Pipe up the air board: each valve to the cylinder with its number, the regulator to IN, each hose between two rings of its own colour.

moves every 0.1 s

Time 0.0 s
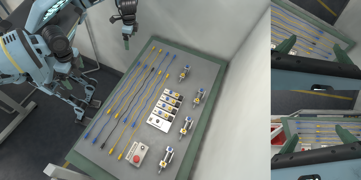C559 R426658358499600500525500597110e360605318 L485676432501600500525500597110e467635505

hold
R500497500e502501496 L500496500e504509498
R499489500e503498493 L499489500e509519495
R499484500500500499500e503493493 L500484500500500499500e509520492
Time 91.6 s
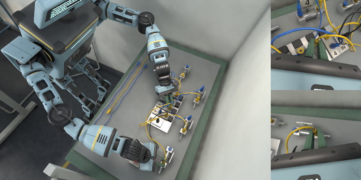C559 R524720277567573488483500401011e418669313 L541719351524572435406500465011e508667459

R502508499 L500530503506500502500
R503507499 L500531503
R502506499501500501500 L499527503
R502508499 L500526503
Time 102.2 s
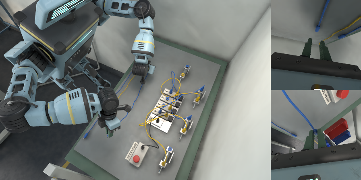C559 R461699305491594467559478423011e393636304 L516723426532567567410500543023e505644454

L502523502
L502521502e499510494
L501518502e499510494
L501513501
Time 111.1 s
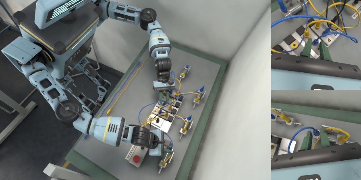C559 R534721294568573495492500400023e423668318 L533720355507573432400500490023e511665466

R493491501 L499492508
R486478501 L498480515501500500500
R481464501 L497470522505502499500
R476458501500500501503 L497465529509503498500
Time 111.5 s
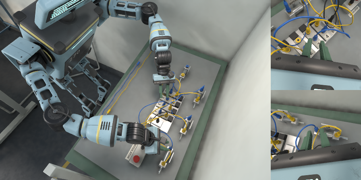C559 R529712294568573495492500400023e416662312 L532712361506575435400501491023e512659471

R467459502500500502500 L497465536512504498500
R457467503500500503500e459472479 L496470542514505498500
R447481503501500503500 L496479545515505497500
R442496503501499504500 L496488547515504497500
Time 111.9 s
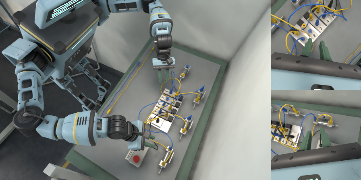C559 R511697296566575494491500400026e398651303 L531699378507586449400507498023e513647481

R445512503501499504500 L495495552516505497500
R455522503501500503500 L495498558517506497500e497483529
R472530502501500503500 L496501559517505497500e496484528
R488533501 L496503555516504497500e496489525
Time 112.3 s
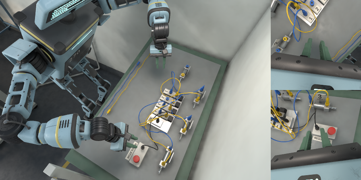C559 R492707297562578495492501400026e381654298 L528697405509596473401512508023e512640494

R498530500 L497503544513504498500e496491520
R501523500500500501500 L498503531510503499500e497495514
R501513500 L499502517
L500501506
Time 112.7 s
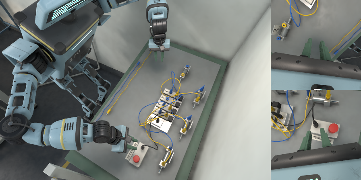C559 R492715297561579496492501400026e382657298 L528698416510598483402512513023e511638501

hold
hold
R505506499
R510511499
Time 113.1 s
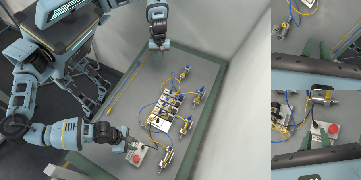C559 R492715297561579496492501400026e383657298 L527698416510598484402512513023e511638501

R515514499
R517513498500500499500
R514510499
R510505500
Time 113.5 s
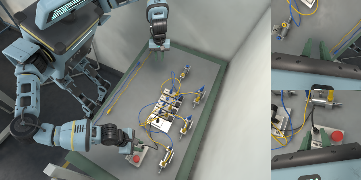C559 R499721296562578496492501400026e390660299 L528698416510598484402512513023e511638501

R505502500 L499500500
hold
hold
R500500500499500500474
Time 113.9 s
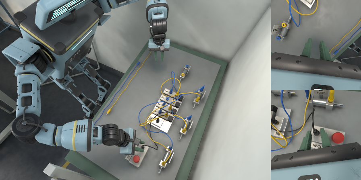C559 R500721296562578496492501400026e391661300 L527698416510598484402512513023e511638501

hold
R500500500500500500500
hold
hold
hold
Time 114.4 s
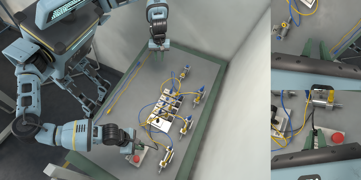C559 R500721296562578495492500400011e391661300 L527698416510598484402512513023e511638501

R499500500500500496500e496498499
R499501500499500493500
R499503500499500495500
R499506500
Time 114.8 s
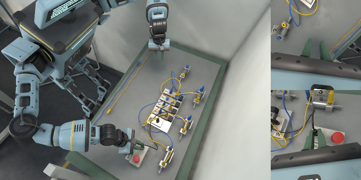C559 R500721296567574494492500400011e389661299 L527698416510598483402512513023e511638501

R499511500500500501500
R499515500500500502500
R498519500501500503500
R498523500501500504500
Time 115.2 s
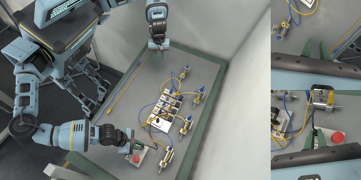C559 R500721296569573494492500400011e388661299 L527698416510598483402512513023e511638501

R498524500501500505500
R498526500
hold
R498522500
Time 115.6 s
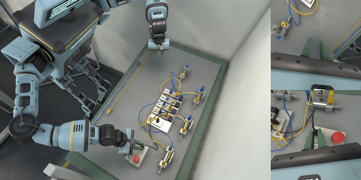C559 R500722296569572494492500400011e388662299 L527698417510598483402512513023e511638501

R499511500501500504500
R500500500500500502500
R501498500
hold
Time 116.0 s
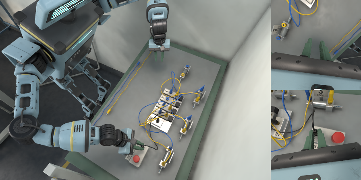C559 R500722296568573494492500400011e388661299 L528698416510598484402512513023e511638501

R501497500
hold
hold
hold
R500497500500500499512
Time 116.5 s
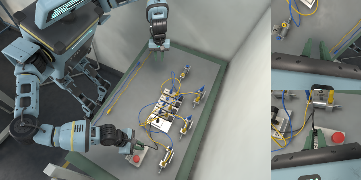C559 R500722296567574494492500400011e388661299 L527698416510598484402512513023e511638501

hold
hold
hold
R496497501 L502501500502501500500
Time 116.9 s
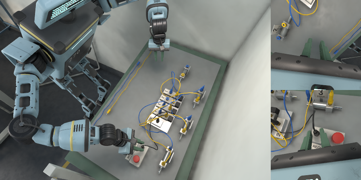C559 R500721296568573494492500400023e388661299 L527698416510598484402512513023e511638501

R490486502 L505501501504502499500
R486474508499498502500 L507500505506502499500
R484466516497496507500e492478499 L508500512508502498500
R485466524494494511500 L508500519511503497500
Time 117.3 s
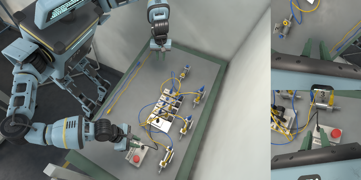C559 R495713299566575495494498400023e383656298 L530698418511599490402512516023e511637499

R486475528493492513500 L507500523513504497500
R487487528492491516500 L505500521513504497500
R488494523491490518500 L503500518511504498500
R488498521491489518500 L502500516510503498500
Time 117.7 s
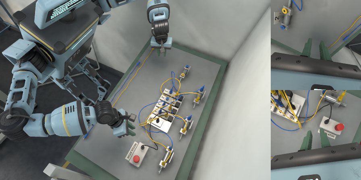C559 R489704311547588492510486402023e388648300 L532698428515598509404513524023e510635498

R488499522490489519500 L502500516509503498500
R487500523490489519500 L502500516508503498500
R488500522491490518500 L503500517508502498500
R488501520491491517500e524486513 L502500515508502499500
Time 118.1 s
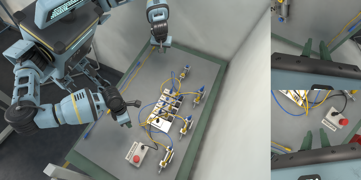C559 R483703321523596485531478408023e398642304 L533698435519596521405512530023e510634498

R490500517492492514500e521486513 L502499512507502499500
R493500513495494510500 L501499509505501499500
R497500506498497505500
hold
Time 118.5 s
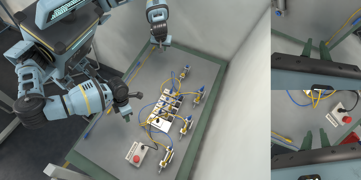C559 R480703326511597478543476413023e404638308 L534697439520594527406511532023e509633498

hold
hold
hold
B496495500
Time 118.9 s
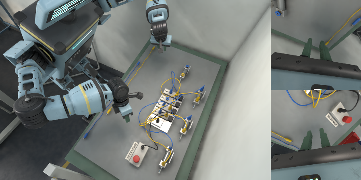C559 R480704326510597478543476413023e405638308 L534698438520594527406511532023e509633498

B489487500
B483480500
B481477500
B484480500
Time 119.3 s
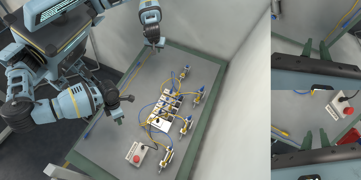C559 R469703322511597479543476413023e396638305 L523697434520594527406511532023e501633495

B491489500
hold
hold
hold
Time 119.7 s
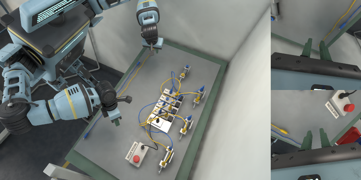C559 R468704322510597478543476413023e392638303 L522698434520594527406511532023e497633493

hold
hold
L500500500
hold
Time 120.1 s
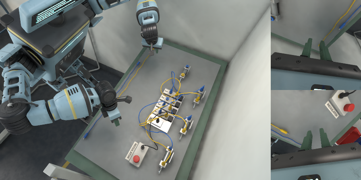C559 R468704321510597479543476413023e392638303 L522697434520594527406511532023e497633493

hold
hold
R496500507497497505500 L503501510504501499500
R492500515494493511500 L506503522507502498500
